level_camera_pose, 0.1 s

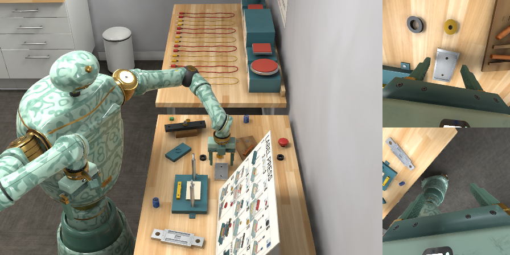R -345 1004 955, 0 100 0, -55 0 -84, 110. L 90 1306 1458, 0 100 0, 100 0 -7, 74. Base. Camera 2147, -2 61 79, 100 3 0
R414751489500600500445500416110 L522826614500600500600500493074 B500500500

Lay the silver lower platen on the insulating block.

L522831615500600500600500493074
